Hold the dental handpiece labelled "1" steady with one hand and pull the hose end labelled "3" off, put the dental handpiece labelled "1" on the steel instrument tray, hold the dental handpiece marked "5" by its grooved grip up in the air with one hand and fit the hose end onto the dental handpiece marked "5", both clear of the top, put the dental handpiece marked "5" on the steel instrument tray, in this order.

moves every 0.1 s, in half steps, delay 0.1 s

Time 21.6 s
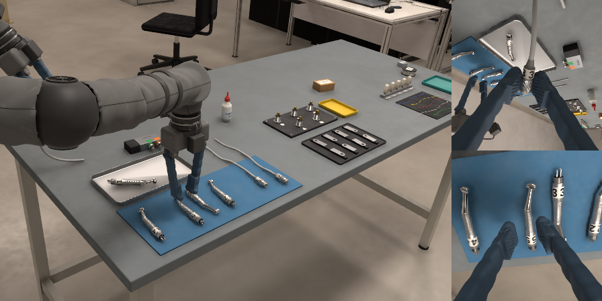C530 R490656468502600497574501568025e451573398 L417622499556582507497494600015e319546547

hold
hold
R502518500
R502536500
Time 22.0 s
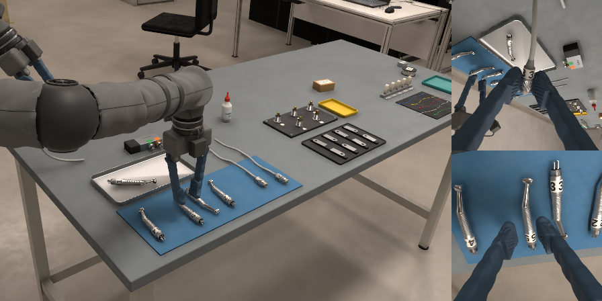C530 R491657467503600497575500566025e451574397 L417622499556582507497494600015e319546547

R502548500
R502546500
R502536502
R500528500
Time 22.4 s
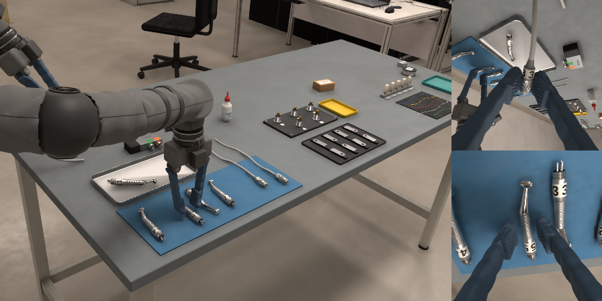C530 R491664467502600497575500566025e450578399 L417622499556582507497494600015e319546547

R500518500
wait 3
R500504500500500500490
R500504500500500500490
R500504500500500500490
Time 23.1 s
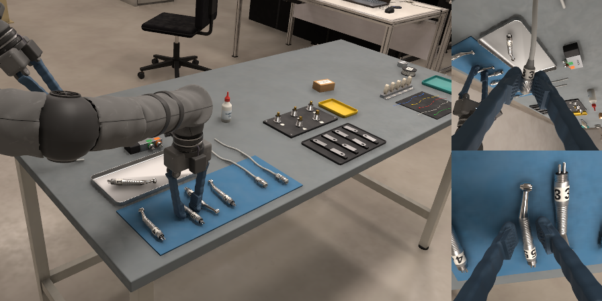C530 R491667467503600497575500566025e450579399 L417622499556582507497494600015e319546547

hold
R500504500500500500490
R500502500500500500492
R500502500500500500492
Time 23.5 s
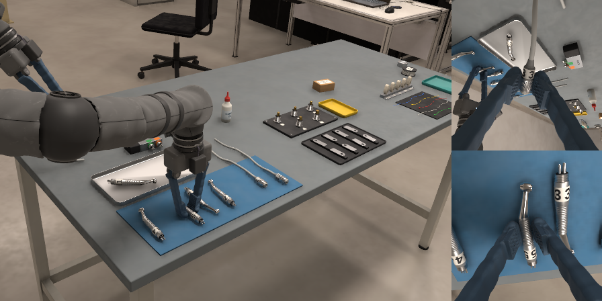C530 R491667467503600497575500566014e450579399 L417622499556582507497494600015e319546547

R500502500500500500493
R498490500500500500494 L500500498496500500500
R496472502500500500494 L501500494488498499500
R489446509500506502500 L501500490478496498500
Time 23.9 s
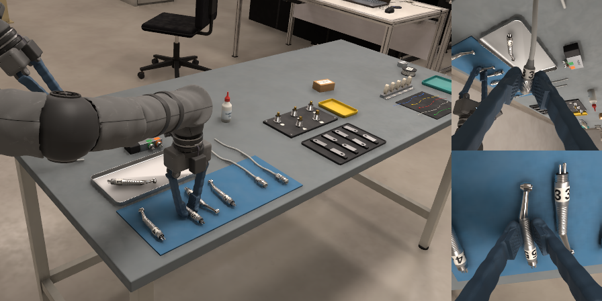C530 R491666467503600497575500566012e450579399 L417622499556582506497495600015e319546547

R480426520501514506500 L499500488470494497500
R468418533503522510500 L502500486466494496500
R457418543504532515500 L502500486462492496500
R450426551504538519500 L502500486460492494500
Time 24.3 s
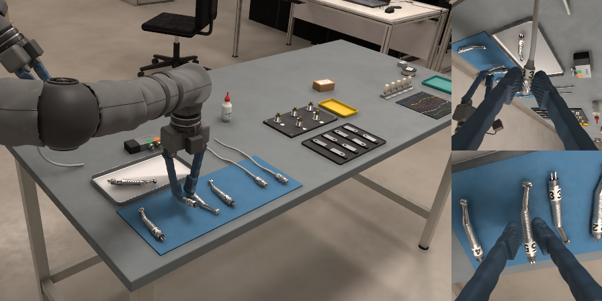C530 R488654471499600498581502559011e450574399 L417622497558582494493512599015e315552551

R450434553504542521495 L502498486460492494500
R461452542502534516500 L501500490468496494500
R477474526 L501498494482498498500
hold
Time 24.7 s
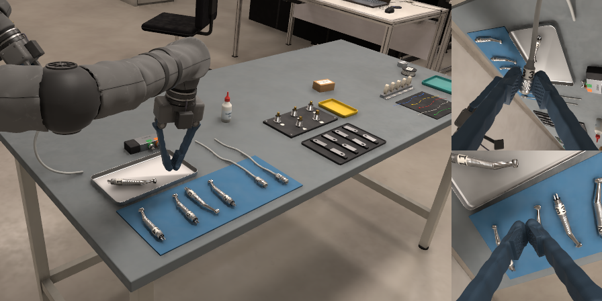C530 R480644479489599502591509540000e450570403 L417622495560577480490532594015e310561555

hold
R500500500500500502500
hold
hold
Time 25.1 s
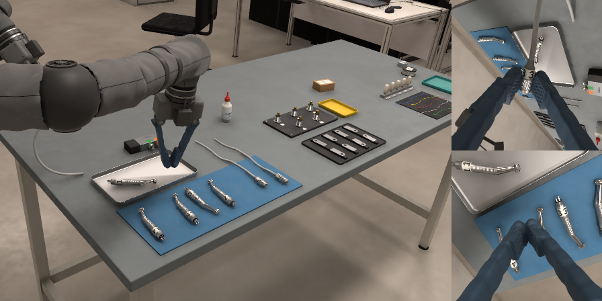C530 R479643480488599502592511539000e450570404 L417621495560577479490534594015e309562555

hold
R512516487498494496525
R523532474497486490500
R533546461496476485500
R535550458496472483500
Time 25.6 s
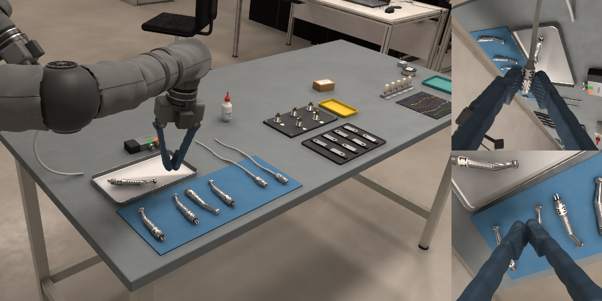C530 R481646478490599501591509541003e450571404 L417621495560577479490534594015e309562555

R537552456496470481500
R537550458496474483500
R526536469497482488500
R514520483
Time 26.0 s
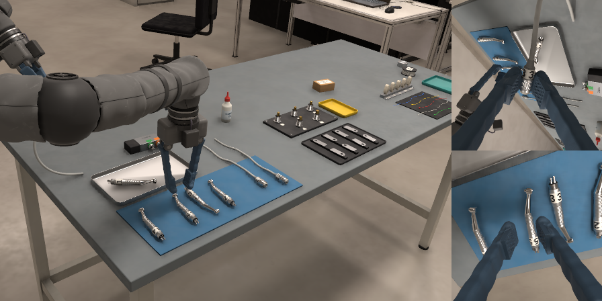C530 R487654471500600497583502556025e450573399 L417621495560577479490534594015e309562555

hold
hold
hold
R500520500
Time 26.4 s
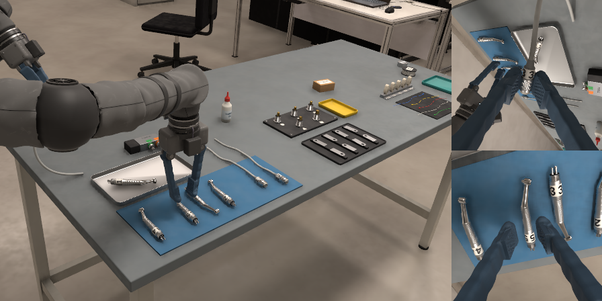C530 R489657469503600497581500559025e451574398 L417621495560577479490534594015e309562555

R502538500
R500550500
R500546498
R500536498
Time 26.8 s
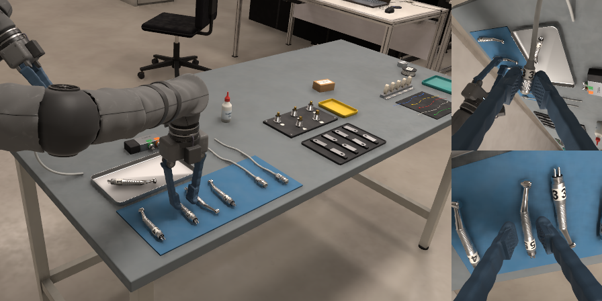C530 R489663469502600497581500559025e450577399 L417621495560577479490534594015e309562555

R500528498
hold
hold
R500504500
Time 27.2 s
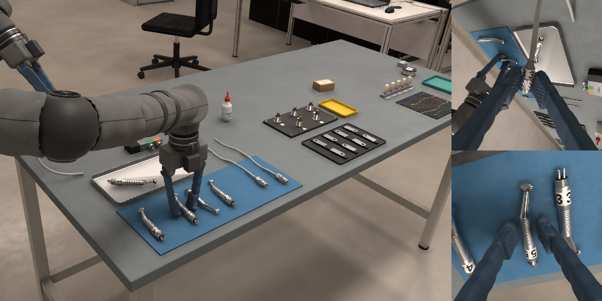C530 R489667468503600497581500559025e450579399 L417621495560577479490534594015e309562555

hold
hold
R500504500500500500490
R500504500500500500490
R500504500500500500490
R502504500500500500479
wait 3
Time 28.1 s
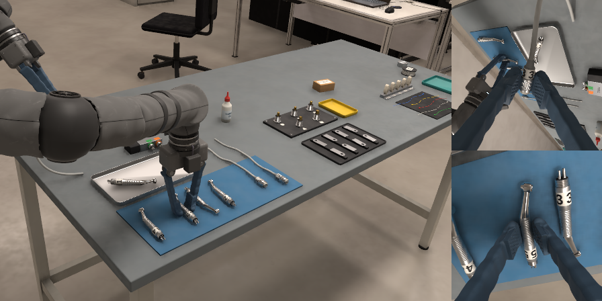C530 R489667468502600497581500559015e450579399 L417621495560577479490534594015e309562555

hold
R500502500
hold
R500492502 L500500498496500500500
R498472504 L500500496492498499500
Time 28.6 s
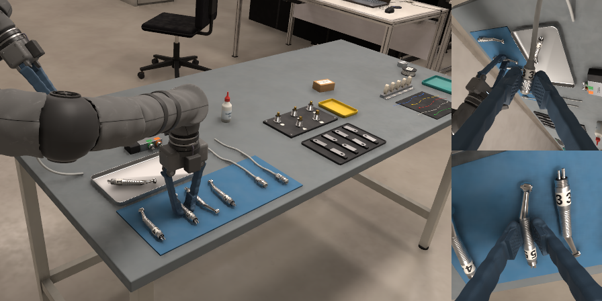C530 R489667468502600497581500559012e450579399 L417621495560577479490534594015e309562555

R491448509500504502500 L502500496486496498500
R480426518501512506500 L503498494480496498500
R468418531502520514500 L503498492476496497500
R461418542504530519500 L503498492474496495500
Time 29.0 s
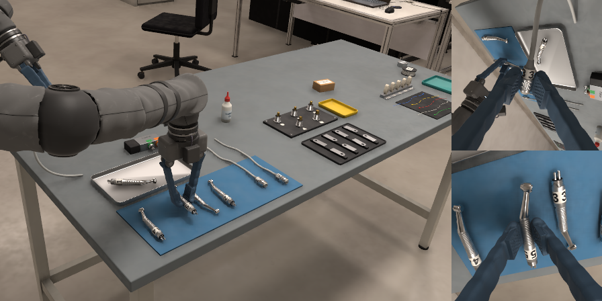C530 R488660470501600497582500557012e450576399 L417621494561575475488540591015e308565556

R454426549505534523500 L503498492472494495500
R452434551505538525500 L501498492472494495500
R450442551505538525500 L501498492470494497500
R452448551505540525500 L503498492470494497500
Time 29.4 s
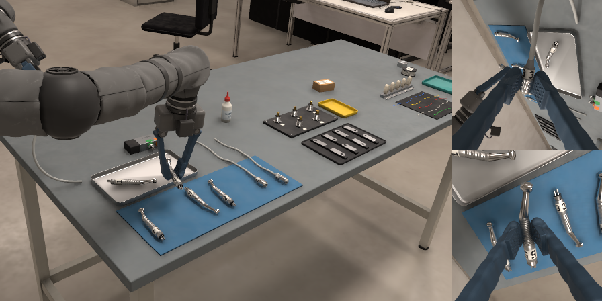C530 R480647477489599501591509541012e450571403 L418621493564569465487554583015e304572557

R452454549505540525500 L503498492470494497500
R454458551505540527500 L503498492470494495500
R454460549505538527500 L503498492472494495500
R454460549505538525500 L505498494472494495500
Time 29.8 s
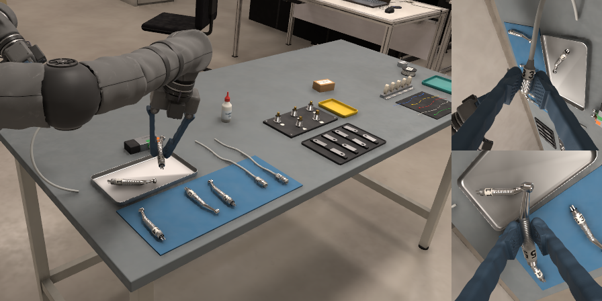C530 R472639486476597508596522519012e449570407 L418621491566561456485568572015e301579558

R452462549505538525500 L505498494472494495500
R450462549505540525500 L505498494470494495500
R450464551507540525500 L505498494470496495500
R448466548507540525500 L504498496470496497500
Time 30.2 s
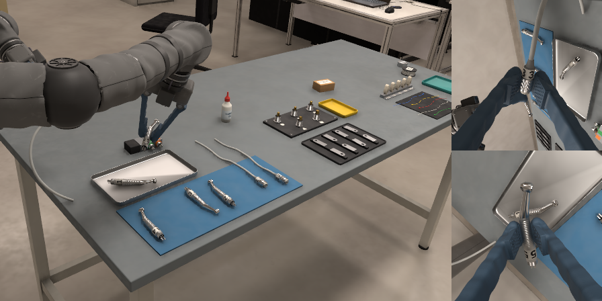C530 R464632495465592518593536498012e449571409 L419620490570551450485579559015e298587558

R446466548507540525500 L506496497470494497500
R444464548505540525500 L506496499472494495500
R438462549505538525500 L506498501472494495500
R432462547505538525500 L506498503474496495500
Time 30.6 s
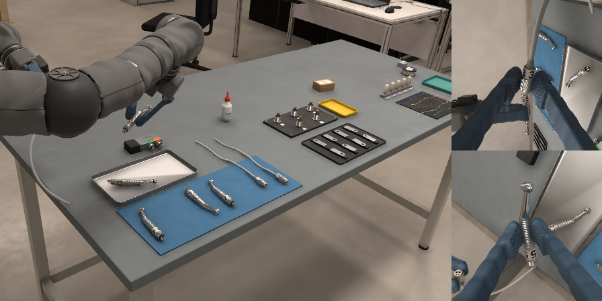C530 R455626503458586530584549478012e449574407 L420620490572541444485588544015e295595557

R427464540505538523500 L506498503476496497500
R424466528505536523500 L506496503480496498500
R426472510506528519500 L504496502482496498500
R435480491504520515500 L504498502484496496500
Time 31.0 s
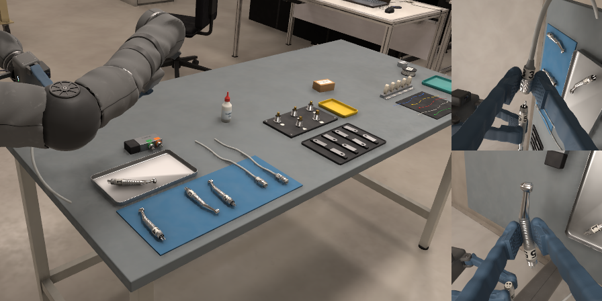C530 R443620510455579542570560462012e449578403 L421619490574531440486594531015e293602555

R452490482503512510500
R474494485 L502500500494498499500
hold
hold
